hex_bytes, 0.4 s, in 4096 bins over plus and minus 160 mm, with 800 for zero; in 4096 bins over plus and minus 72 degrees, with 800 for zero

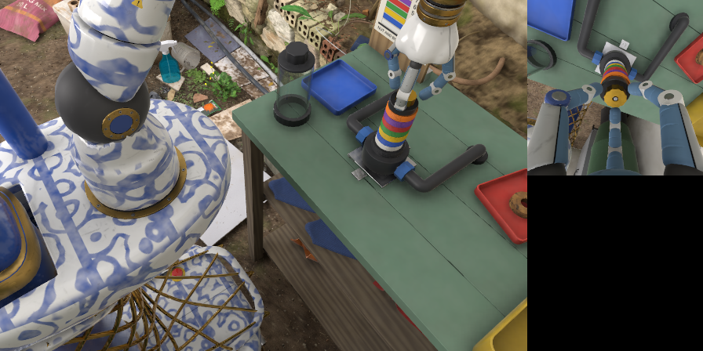R 248 506 529, 0 100 -1, 51 -1 -86, 42, tips 0 -29 147, 25 15 146, -25 14 147. Base. Camera 1499, 0 82 57, 100 0 0

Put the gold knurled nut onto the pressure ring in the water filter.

8038007F67FF8007B3E128008A67D97517997C18B67A07C8800800800
